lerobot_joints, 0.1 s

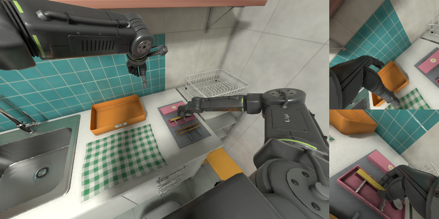R joints 85 66 -113 101 47 -35 60, 538 -328 34, 0 4 -100, 100 2 0, 11, tips 13 26 105, 20 50 105, 5 50 105, -8 34 48, -18 33 44. L joints 129 -5 -115 72 100 -67 75, 558 -113 348, 0 0 -100, -100 0 0, 81, tips 13 11 103, 20 -89 104, 6 -90 105, -8 -34 56, -18 -33 50. Torso joints 825. Base. Camera 129 -35 588, 65 -28 -70, -39 -92 0
{"right_j1.pos": 84.6, "right_j2.pos": 66.2, "right_j3.pos": -113.4, "right_j4.pos": 100.9, "right_j5.pos": 47.1, "right_j6.pos": -35.1, "right_j7.pos": 60.4, "right_grip.pos": 14, "right_thumb_x.pos": 12.7, "right_thumb_y.pos": 26.5, "right_thumb_z.pos": 104.5, "right_index_x.pos": 20.1, "right_index_y.pos": 50.1, "right_index_z.pos": 105.5, "right_middle_x.pos": 5.1, "right_middle_y.pos": 50.2, "right_middle_z.pos": 105.2, "right_ring_x.pos": -7.9, "right_ring_y.pos": 33.9, "right_ring_z.pos": 47.9, "right_little_x.pos": -18.2, "right_little_y.pos": 33.4, "right_little_z.pos": 43.5, "left_j1.pos": 128.7, "left_j2.pos": -5.3, "left_j3.pos": -114.6, "left_j4.pos": 72.1, "left_j5.pos": 99.7, "left_j6.pos": -67.1, "left_j7.pos": 75.1, "left_grip.pos": 100, "left_thumb_x.pos": 12.7, "left_thumb_y.pos": 10.6, "left_thumb_z.pos": 103.2, "left_index_x.pos": 19.7, "left_index_y.pos": -89.0, "left_index_z.pos": 104.3, "left_middle_x.pos": 5.5, "left_middle_y.pos": -89.5, "left_middle_z.pos": 105.2, "left_ring_x.pos": -8.2, "left_ring_y.pos": -33.8, "left_ring_z.pos": 55.8, "left_little_x.pos": -17.6, "left_little_y.pos": -32.6, "left_little_z.pos": 50.1, "t1.pos": 824.6, "forward.pos": 0.0, "left.pos": 0.0, "turn_left.pos": 0.0}

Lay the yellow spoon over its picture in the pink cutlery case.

{"right_j1.pos": 84.6, "right_j2.pos": 66.2, "right_j3.pos": -113.4, "right_j4.pos": 100.9, "right_j5.pos": 47.1, "right_j6.pos": -35.1, "right_j7.pos": 60.4, "right_grip.pos": 17, "right_thumb_x.pos": 12.7, "right_thumb_y.pos": 26.1, "right_thumb_z.pos": 104.1, "right_index_x.pos": 20.2, "right_index_y.pos": 51.7, "right_index_z.pos": 105.0, "right_middle_x.pos": 5.2, "right_middle_y.pos": 51.7, "right_middle_z.pos": 104.5, "right_ring_x.pos": -8.1, "right_ring_y.pos": 34.4, "right_ring_z.pos": 47.5, "right_little_x.pos": -18.0, "right_little_y.pos": 33.1, "right_little_z.pos": 43.5, "left_j1.pos": 128.7, "left_j2.pos": -5.3, "left_j3.pos": -114.6, "left_j4.pos": 72.1, "left_j5.pos": 99.7, "left_j6.pos": -67.1, "left_j7.pos": 75.1, "left_grip.pos": 100, "left_thumb_x.pos": 12.7, "left_thumb_y.pos": 10.3, "left_thumb_z.pos": 103.3, "left_index_x.pos": 19.7, "left_index_y.pos": -89.1, "left_index_z.pos": 104.2, "left_middle_x.pos": 5.6, "left_middle_y.pos": -89.6, "left_middle_z.pos": 105.2, "left_ring_x.pos": -8.2, "left_ring_y.pos": -33.8, "left_ring_z.pos": 55.6, "left_little_x.pos": -17.4, "left_little_y.pos": -32.6, "left_little_z.pos": 50.7, "t1.pos": 824.6, "forward.pos": 0.1, "left.pos": 0.0, "turn_left.pos": 0.0}
